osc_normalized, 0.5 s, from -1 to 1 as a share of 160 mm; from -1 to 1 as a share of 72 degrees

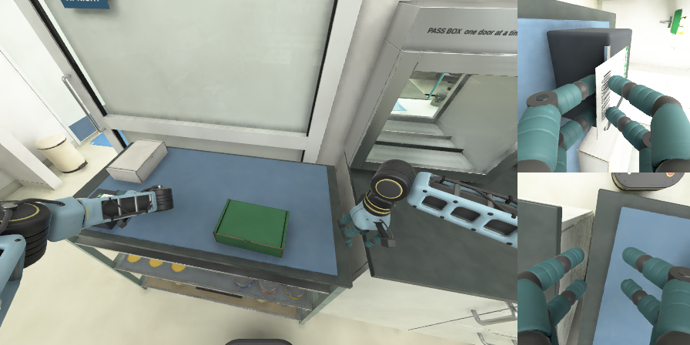R 384 -275 1016, -7 0 -100, 0 100 0, 35, tips 19 -26 131, 19 25 130, -19 26 131, -19 -26 131. L 530 504 962, 17 91 -37, 7 36 93, 4, tips 18 11 131, 19 -9 131, -19 -11 131, -19 10 131. Base. Head 0 45. Camera 135 0 1522, 71 0 -71, 0 -100 0

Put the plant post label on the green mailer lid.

[0.000, 0.000, 0.000, 0.000, 0.000, 0.000, 0.37, 0.000, 0.000, 0.000, 0.000, 0.000, 0.000, 0.000, 0.000, 0.000, 0.000, 0.000, 0.000, 0.000, 0.000, 0.000, 0.000, 0.000, 0.000, 1.00, 0.000, -0.027, -0.004, 0.000, 0.048, -0.015, 0.000, 0.040, -0.012, 0.000, -0.043, -0.016, 0.000, 0.000, 0.000, 0.000, 0.000]
